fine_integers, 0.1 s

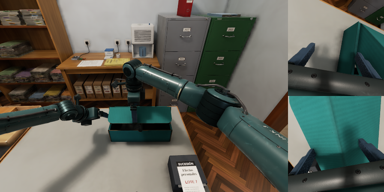R 558 14 197, -1 0 -100, 100 -5 -1, 107. L 601 215 114, 57 -25 -78, -4 -96 28, 100. Base. Head -3 36. Camera 117 -4 596, 81 -4 -58, -5 -100 0
55752,1358,19709,-22741,-21604,148,10654,60108,21460,11381,27281,607,8559,9970,0,0,0,-501,6205

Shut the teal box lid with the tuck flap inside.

55761,1355,19681,-22744,-21618,140,10653,60354,21083,10996,27260,602,8616,9970,5,-7,-2,-501,6207
